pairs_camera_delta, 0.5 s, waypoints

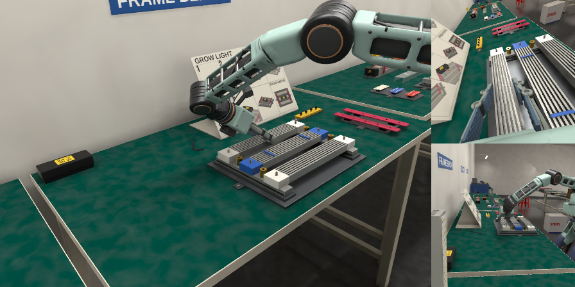R 145 -24 1062, 63 32 70, 64 30 -71, 49. Base. Camera 1302, -5 -90 -43

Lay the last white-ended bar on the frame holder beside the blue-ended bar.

position x=+0 y=+2 z=+2 rotation rx=+0.1 ry=+0.0 rz=+0.1 grip=+21 | base forward=+0 left=+0 turn_left=+0.0
